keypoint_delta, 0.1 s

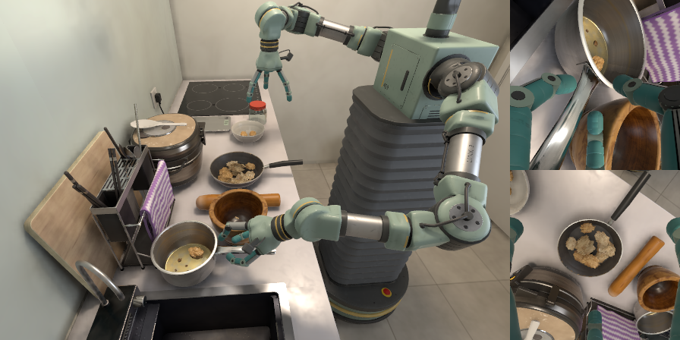R 47 361 926, 0 100 0, 7 0 -100, 142, tips 0 -82 147, 71 41 147, -71 41 147. L -66 574 430, -79 59 17, -58 -81 11, 42, tips 0 29 147, 25 -15 147, -25 -14 146. Camera 689, 0 61 79, 100 0 0

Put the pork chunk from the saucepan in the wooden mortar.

R500500500 L500522499498496503503504501t500500500i500500500m500500500
